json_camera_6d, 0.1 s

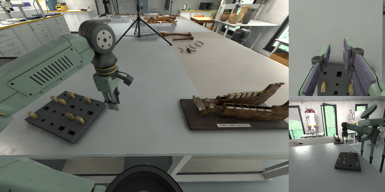R -119 29 439, 0 73 68, -24 66 -71, 26. Base. Head -1 43. Camera 451, 0 -73 -68
{"arm": {"position": [-0.119, 0.029, 0.439], "rotation": [0.971, 0.162, -0.176, -0.239, 0.663, -0.710], "gripper": 0.026}, "base": [0.000, 0.000, 0.000], "head": [-0.009, 0.750]}

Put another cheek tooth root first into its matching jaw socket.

{"arm": {"position": [-0.177, 0.040, 0.438], "rotation": [0.960, 0.193, -0.205, -0.282, 0.654, -0.702], "gripper": 0.026}, "base": [0.000, 0.000, 0.000], "head": [-0.009, 0.750]}
